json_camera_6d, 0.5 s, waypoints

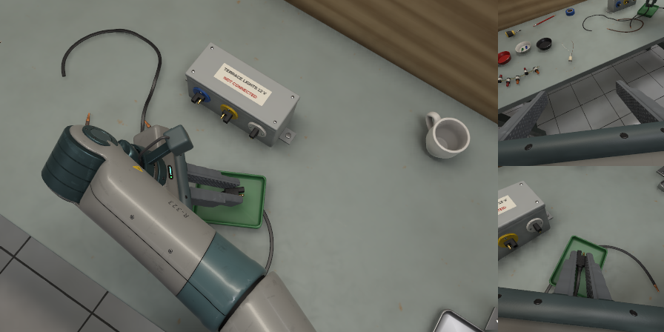R -28 39 727, 59 16 79, 17 94 -31, 16. L -738 -6 515, 54 -22 81, 62 76 -21, 128. Camera 1564, 7 -33 -94
{"right": {"position": [-0.028, 0.039, 0.727], "rotation": [0.791, -0.316, -0.523, 0.168, 0.935, -0.311], "gripper": 0.016}, "left": {"position": [-0.738, -0.006, 0.515], "rotation": [0.566, -0.612, -0.551, 0.618, 0.758, -0.207], "gripper": 0.128}}

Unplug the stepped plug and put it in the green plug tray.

{"right": {"position": [-0.024, 0.046, 0.743], "rotation": [0.793, -0.310, -0.524, 0.158, 0.936, -0.314], "gripper": 0.000}, "left": {"position": [-0.738, -0.006, 0.515], "rotation": [0.566, -0.612, -0.552, 0.618, 0.758, -0.207], "gripper": 0.128}}
